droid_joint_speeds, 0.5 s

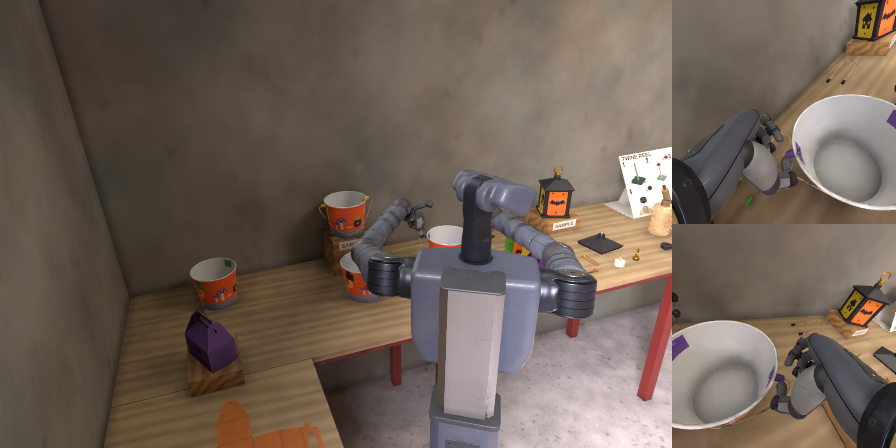R joints 75 5 -70 51 42 -53 64, 766 26 138, 15 35 -93, 98 -14 10, 15, tips 17 26 106, 17 68 108, 6 43 74, -10 41 64, -21 39 58. L joints 68 28 -51 54 58 -54 26, 778 223 139, 11 -31 -94, -99 -6 -10, 15, tips 17 -26 106, 17 -68 108, 7 -44 74, -10 -41 64, -22 -39 58. Torso joints 647. Base. Camera -1022 -19 1063, 85 30 -43, 29 -95 -7

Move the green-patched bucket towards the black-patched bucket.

[0.15, 0.26, 0.05, 0.38, 0.17, -0.29, -0.03, 0.84, 0.000, 0.000, 0.000, 0.000, 0.000, 0.000, 0.000, 0.000, 0.000, 0.000, 0.000, 0.004, 0.000, 0.000, 0.000, 0.10, 0.39, 0.02, 0.55, -0.02, -0.35, 0.34, 0.84, 0.000, 0.000, 0.000, 0.000, 0.000, 0.000, 0.000, 0.000, 0.000, 0.000, 0.002, 0.002, 0.000, 0.000, 0.003, 0.001, 0.000, 0.000, 0.000]
